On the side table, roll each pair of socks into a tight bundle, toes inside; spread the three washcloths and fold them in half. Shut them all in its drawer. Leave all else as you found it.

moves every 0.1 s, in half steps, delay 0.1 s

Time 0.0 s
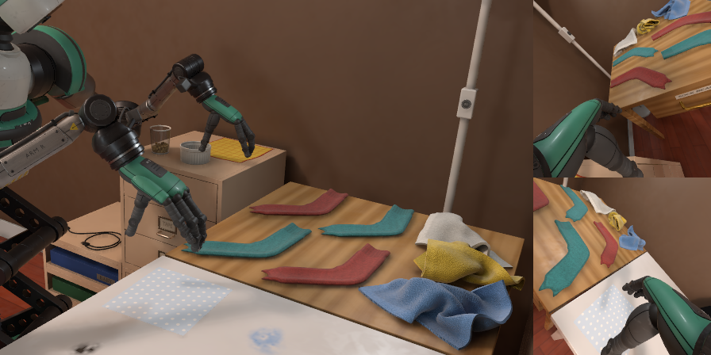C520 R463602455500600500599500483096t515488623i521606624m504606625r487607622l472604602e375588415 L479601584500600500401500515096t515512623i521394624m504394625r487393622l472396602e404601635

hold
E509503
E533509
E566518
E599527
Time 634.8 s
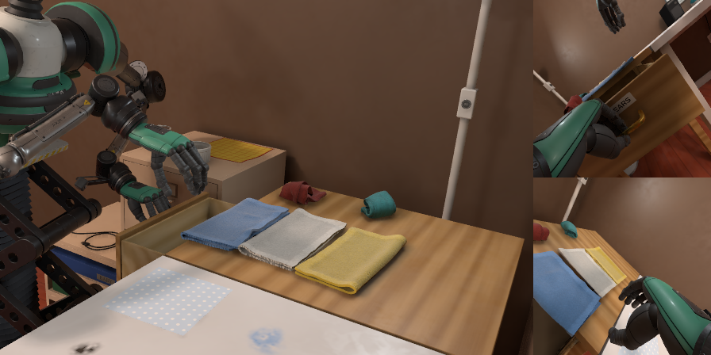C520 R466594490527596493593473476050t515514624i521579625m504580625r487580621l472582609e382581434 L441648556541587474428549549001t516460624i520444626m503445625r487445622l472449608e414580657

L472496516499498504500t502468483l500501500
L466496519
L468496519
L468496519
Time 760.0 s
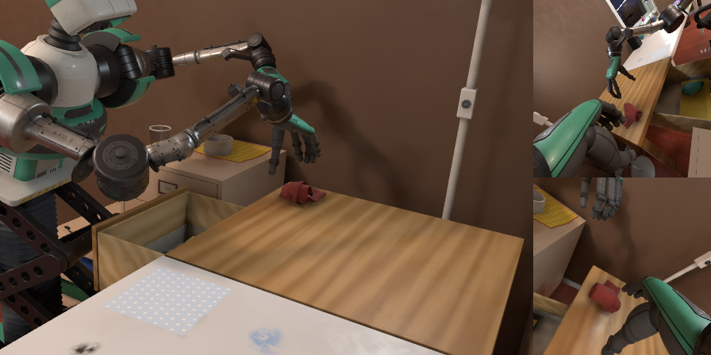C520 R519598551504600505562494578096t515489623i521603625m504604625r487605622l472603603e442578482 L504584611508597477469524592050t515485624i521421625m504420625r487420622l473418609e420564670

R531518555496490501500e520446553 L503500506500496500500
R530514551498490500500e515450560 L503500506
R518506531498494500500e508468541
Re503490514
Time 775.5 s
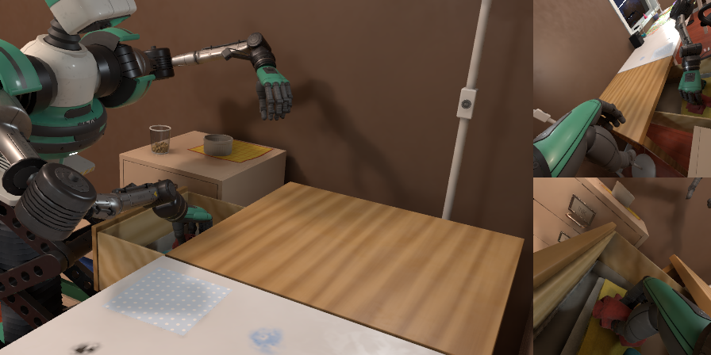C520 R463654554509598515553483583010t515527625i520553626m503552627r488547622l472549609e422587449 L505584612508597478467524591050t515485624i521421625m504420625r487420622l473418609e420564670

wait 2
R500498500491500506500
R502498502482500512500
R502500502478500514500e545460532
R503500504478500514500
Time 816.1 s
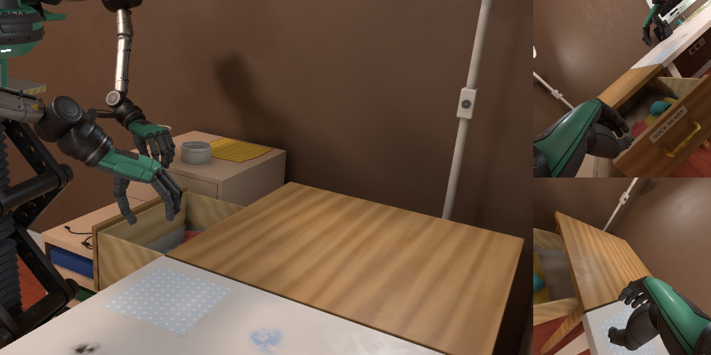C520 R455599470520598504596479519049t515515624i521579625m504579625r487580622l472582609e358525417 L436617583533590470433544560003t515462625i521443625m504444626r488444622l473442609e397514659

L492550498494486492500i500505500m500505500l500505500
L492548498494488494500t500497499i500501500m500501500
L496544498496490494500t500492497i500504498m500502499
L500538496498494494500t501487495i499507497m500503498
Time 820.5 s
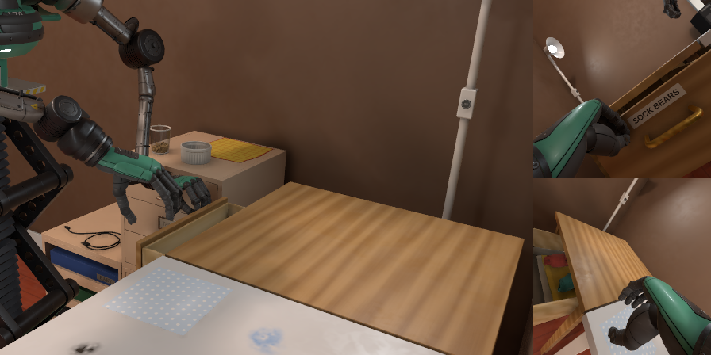C520 R455599471520598504596479519049t515515624i521579625m504579625r487580622l472582609e358525417 L468640563560572464438570537000t515459624i521448625m504455622r488451621l473447609e418549629

L538498476498500496500
L536498476498500496500
L536498476498500496500
L536498476498500496500i501500500
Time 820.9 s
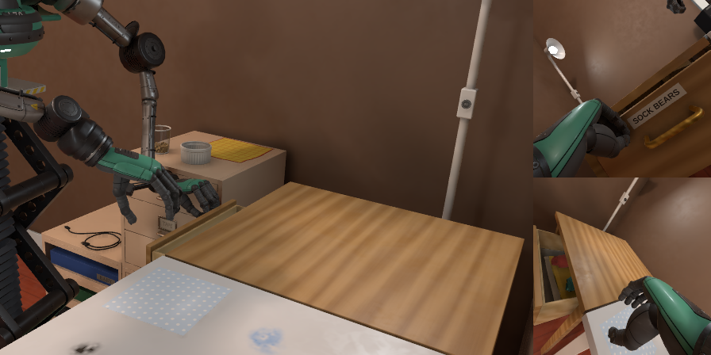C520 R455599471520598504596479519049t515515624i521579625m504579625r487580622l472582609e358525417 L474640560562570463440572535000t515459624i521449624m504455622r488451621l473447609e419552626

L536498476498500496500
L536498474498500496500e514506472
L536496476498500496500
L530496478i500499501
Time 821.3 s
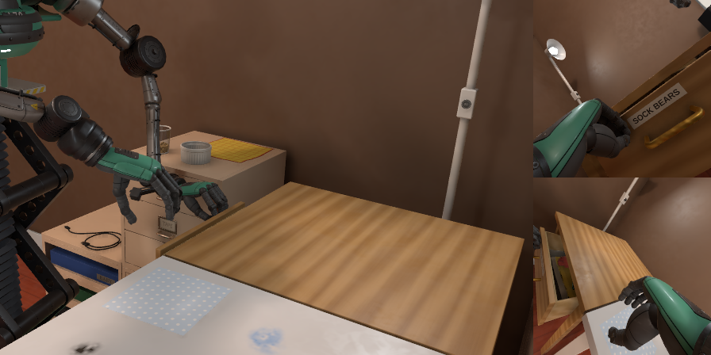C520 R455599471520598504596479519049t515515624i521579625m504579625r487580622l472582609e358525417 L479640557564568463442574534000t515459624i521450624m504455622r488450621l473447609e420553622

L524496482498500498500
L520496484t500496499
L518496486498502498500
Li500497501
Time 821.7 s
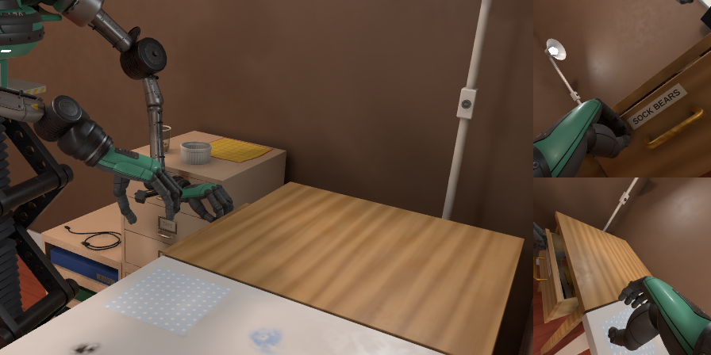C520 R455599471520598504596479519049t515515624i521579625m504579625r487580622l472582609e358525417 L482640555564567462442575533000t515460624i521451624m504455622r488450622l473447609e421554620

L512496488t500495498
hold
Lt500496498
hold
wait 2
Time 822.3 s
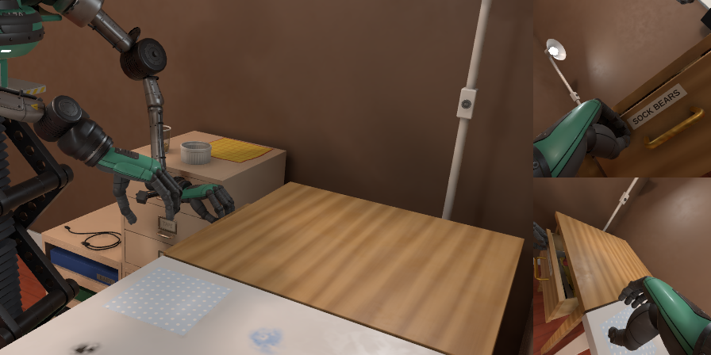C520 R455599471520598504596479519049t515515624i521579625m504579625r487580622l472582609e358525417 L482640555565566462443575533000t515460623i521450624m504455622r488450622l473447609e421554619

hold
L516496486498500498500
L522496482
L526496480i501496501
L528496480500502496500t500496499
L528496480498502496500
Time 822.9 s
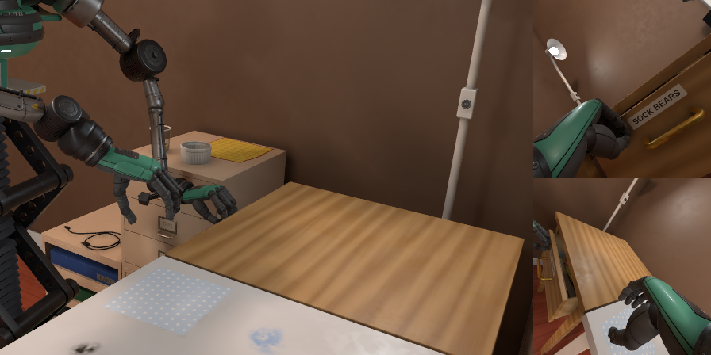C520 R455599471520598504596479519049t515515624i521579625m504579625r487580622l472582609e358525417 L485640554565566462443576532000t515460623i521451624m504455622r488450622l473447609e421555617

L526496480
L526496480498500498500
L526496478t500497498
L522496480
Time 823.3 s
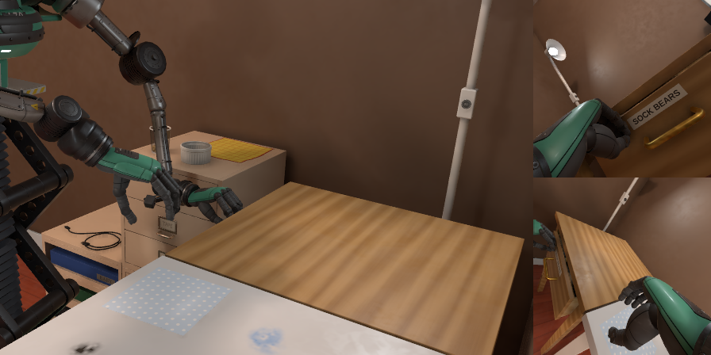C520 R455599471520598504596479519049t515515624i521579625m504579625r487580622l472582609e358525417 L489640552566564461444577532000t515460624i521450624m504455622r488450622l473447609e421556614

L518496484498502498500
L516496484
L516496484
L516496484500500498500m500493503
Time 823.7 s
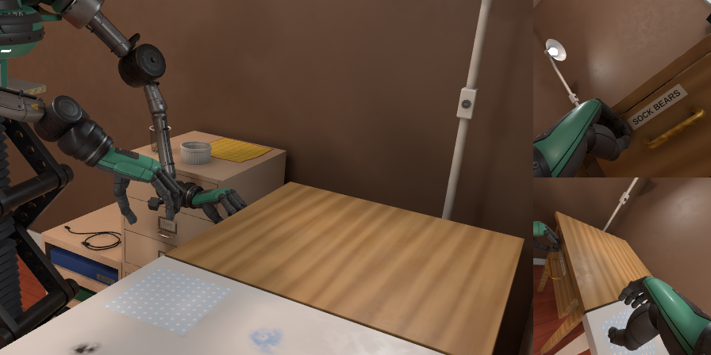C520 R455599471520598504596479519049t515515624i521579625m504579625r487580622l472582609e358525417 L491640550567563460445578531000t515461623i521451624m504456622r488450622l473447609e421558611

L516496484
L514496484498502498500i501495502
L514496486498502498500
L512496488
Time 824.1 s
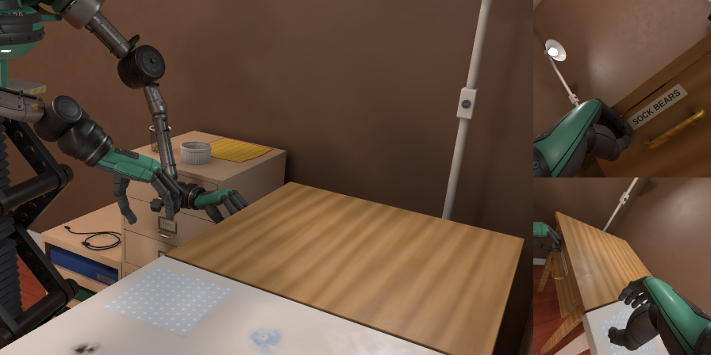C520 R455599471520598504596479519049t515515624i521579625m504579625r487580622l472582609e358525417 L493640549568562460446578531000t515461623i521451624m504456622r488450622l473447609e421558609

hold
hold
L512496488
Lt499497499
L514496486
Li501494502
L514496486
hold
Lm499492504
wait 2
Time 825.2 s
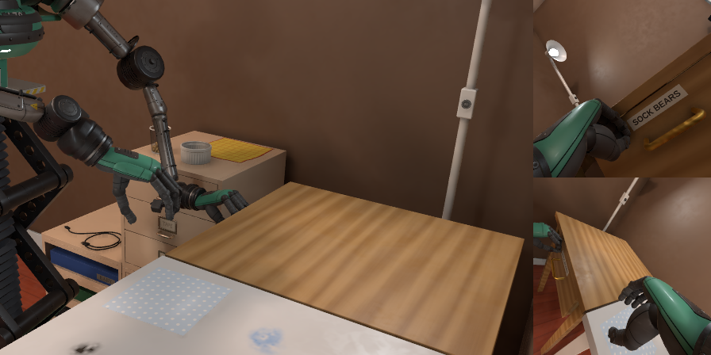C520 R454599471520598504596479519049t515515624i521579625m504579625r487580622l472582609e358525417 L493640549568562460446579531000t515461623i521452623m504457621r488451621l473447609e421558609

L506496492
L500496496
L494496500t499497499i501494502e504494504
Rt500498500i500502500m500502500r500502500l500502500 L488496504e504492508
R494496500 L478494512502500502500t499501499i501495501m500494502r500498500l500498500
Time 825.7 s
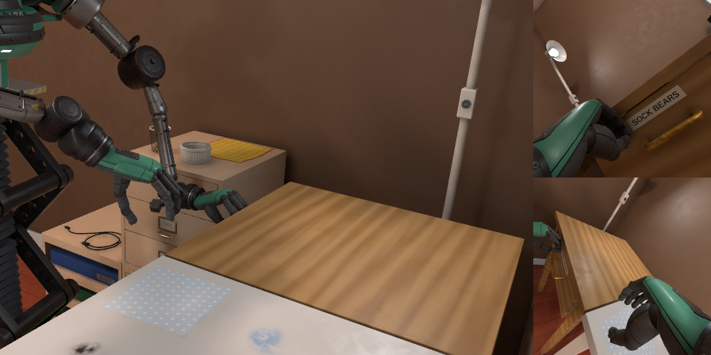C520 R455599470520598504596479519049t515515624i521579625m504579625r487580622l472582609e358525417 L492640549568562460446579531000t515460623i522448624m504453623r488449622l473447609e421558609

R490494500t500497500i500502500m500502500r500502500l500502500 L470494518t499506501i500494501m500493501r500494500l500494500
R490492500i500502500m500502500r500502500l501502500 L466492520502500504500t500512502i500492501m500490501r500490500l500492500
R490494500500502500500t500498500i500502500m500502500r500502500 L466492520502500504500t500509501i499494500m500493500
R488494502t500497500i500503500m500503500r500503500l500502500 L466492520502500504500t501508501i499493500m500492500r500491500l500493500
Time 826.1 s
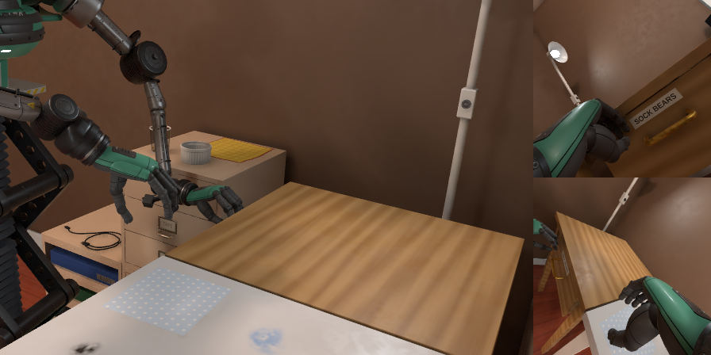C520 R453598470520598504596479519054t515512624i521581625m504582625r487582622l472584609e357525416 L486638552567563461445577532008t514465623i522441626m504444625r488444622l473442609e421555616

R488494500498502500500m500502500 L468490518502502504500t500503501i499497500m500496500r500496500l500494500
R484492500498502500500t500495500i500505500m500504500r500505500l500501500 L472478514504504506500t500507501i500493500m500492500r500492500l500492500
R480490502500504500500t500498500i500502500m500502500r500502500l500502500 L478466510506504508500t500502500i500498500m500497500r500497500l499495500e508458542
R478492502500506500500t500494500i500505500m500506500r500505500l500505499 L478460508506504510500t500507500i500493500m500492500r500492500l499492500
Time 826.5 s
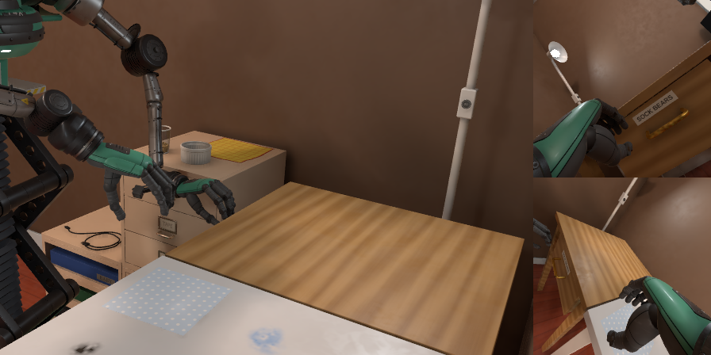C520 R451597470520598503596479518061t515509624i521585625m504585625r487585622l472587609e355524416 L480636556564567462443575534023t514473624i521434626m504435625r488435622l473434609e420551624

R478492500t500498500i500502500m500502500r500502500l500503500 L480460508504504510500t501501500i500499500m500498500r500498500l500497500
R478492500500504500500t500493500i500506500m500506500r500507500l500506498 L480460508504506510500t501506500i500494500m500493500r500493500l500493500
R478492502500504500500t500498500i500502500m500501500r500502500l500502499 L480460506506506510500t500502500i500498500m500498500r500498500l500498500
R480492502500504500500t500493500i500506500m500506500r500506500l500506498 L484458504506506508500t500507500i500493499m500493500r500493500l500493500
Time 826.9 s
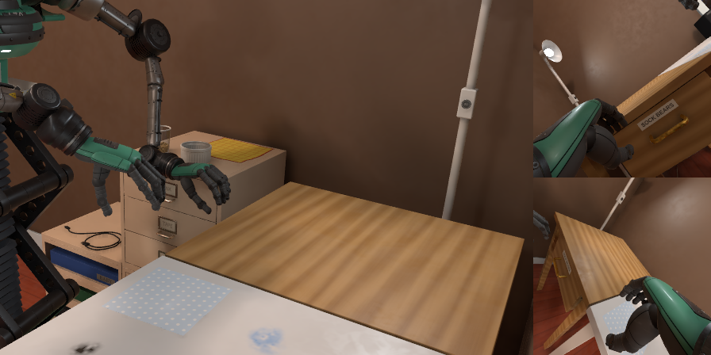C520 R446595471521598503597479514070t515504624i521589625m504589625r487590622l472591608e351524415 L475627558558573463439569539033t515477624i521429626m504429625r488429622l473427609e421542633

R480492502500504500500t500498500i500502500m500502500r500502500l500502499 L488454500506506508500t500502500i500499499m500499500r500498500l500498500
R480492500500504500500t500493500i500507500m500507500r500507500l500507497 L492452498506506510500t500506500i500494500m500494500r500494500l500494500
R480492500500504500500t500498500i500502500m500503500r500502500l500504498 L492452498506506510500t500502500i499498500m500498500r500498500l500498500
R480492500t500494500i500507500m500507500r500507500l499507497 L490452498506506510500t500507500i499493500m500493500r500493500l500493500
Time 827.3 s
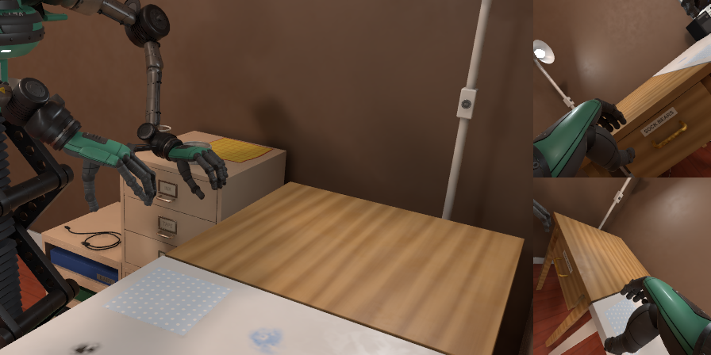C520 R441593471521598502597479511085t515497624i521597626m504596625r487597622l473595607e346523414 L471616558550579464436562545046t515483624i521423625m504423625r488422622l472420610e418531643

R480494500500504500500t500498500i500502500m500503500r500502500l499504498 L490452498506506510500t500502500i500498500m500498500r500498500l500498500
R480494500t501494499i500506499m500507500r500507500l499507497 L492452498506506510500t500506500i500494500m500494500r500494500l500494500
R482494500500504502500 L492456498506506508500t500510500i500490500m500490500r500490500l501495499
R488494502l500503498 L494472498t500515500i500485500m500485500r500485500l501491498
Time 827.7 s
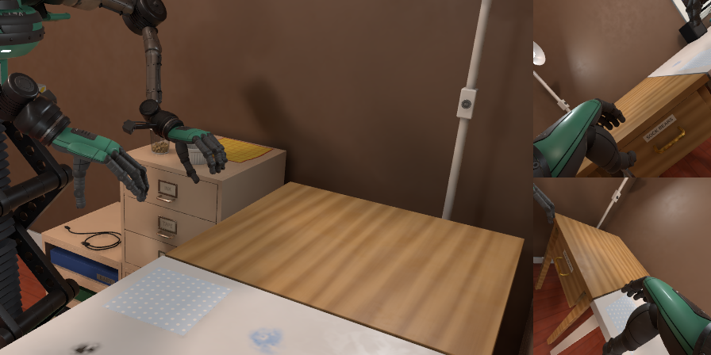C520 R437592471521598501597479509096t515492624i521603625m504603626r487603622l472601604e343522413 L469606557543584466434554551057t515489624i521417625m504417625r487417622l472414610e414524648

R496498500 L498490498t500517500i500483500m500483500r500483500l500488495
Rt500499500 Lt500515499i500487499m500486500l499488495
Li500493499r500492499l499491496
hold
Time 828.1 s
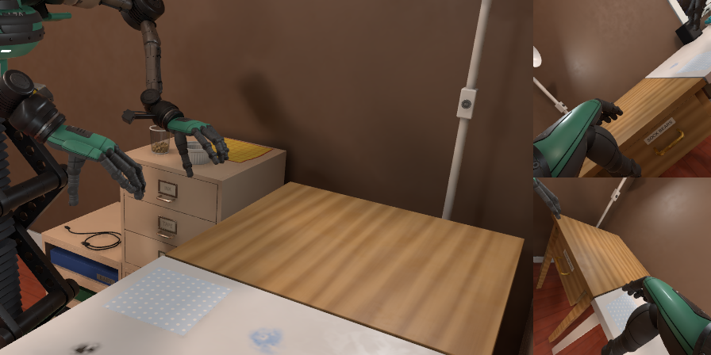C520 R436592471520598501598480508096t515489623i521604625m504605626r487605622l473600605e343522413 L468604557542585467434553552094t514507624i521399625m504399626r487399622l473402605e414523649

Ll500498499
Lr500499500
hold
hold
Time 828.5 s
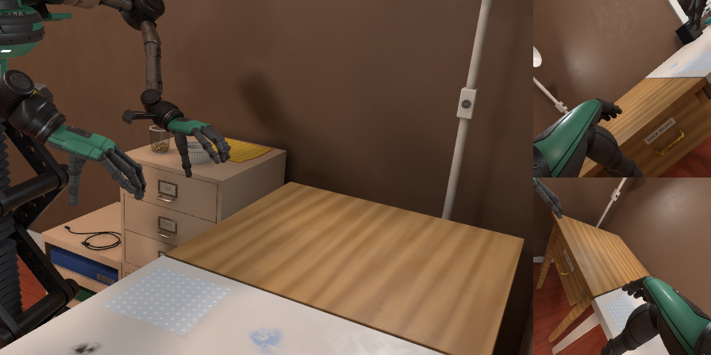C520 R436592471520598501598480508096t515489623i521604625m504605626r487605622l473600605e343522413 L468604557542585467434553552096t515511623i521396625m504396626r487395621l472397603e414523649

hold
hold
hold
hold
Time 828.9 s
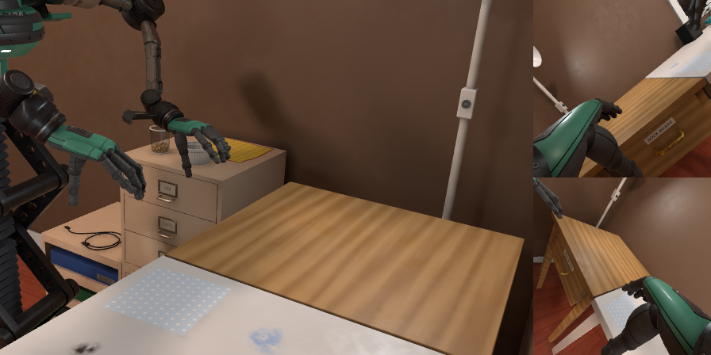C520 R436592471520598501598480508096t515489623i521604625m504605626r487605622l473600605e343522413 L468604557542585467434553552096t515511623i521396625m504396626r487395621l472397603e414523649

done
